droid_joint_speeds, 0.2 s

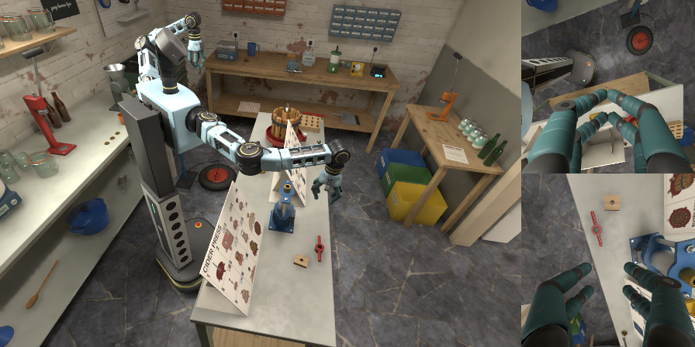R joints 82 100 -75 64 -92 97 30, 280 -711 275, 1 0 -100, -42 91 0, 42, tips 19 -29 132, 19 29 131, -19 29 131, -19 -29 131. L joints 139 60 -98 107 -55 115 73, 357 259 495, 0 0 -100, 94 34 0, 0, tips 19 5 130, 19 -8 130, -19 -7 130, -19 7 130. Torso joints 811. Base. Camera -444 -1031 1022, 55 52 -66, 72 -69 6

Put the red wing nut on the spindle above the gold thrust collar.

[0.00, -0.04, 0.01, -0.01, -0.02, 0.01, 0.03, 0.62, 0.000, 0.000, 0.000, 0.000, 0.000, 0.000, 0.000, 0.000, 0.000, 0.000, 0.000, 0.000, -0.03, -0.01, -0.02, -0.05, -0.03, -0.01, -0.05, 1.00, 0.000, 0.000, 0.000, 0.000, 0.000, 0.000, 0.000, 0.000, 0.000, 0.000, 0.000, 0.000, 0.000, -0.193, -0.150, 0.20]
